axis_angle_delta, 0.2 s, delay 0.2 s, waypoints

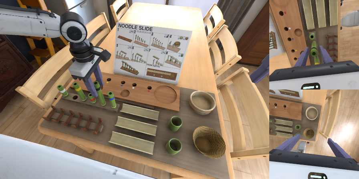R 409 -285 1073, 0 0 -100, 0 -100 0, 128. L 419 253 872, 0 0 -100, -100 2 0, 50. Base. Head 14 52. Camera 143 18 1280, 60 15 -79, 24 -97 0

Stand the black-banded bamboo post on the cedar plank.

left position: 0.0 0.0 0.1; rotation: 0.09 0.34 0.94 0.6; gripper: 1.0
base: 0.0 0.0 0.0
head: 0.1 -0.1
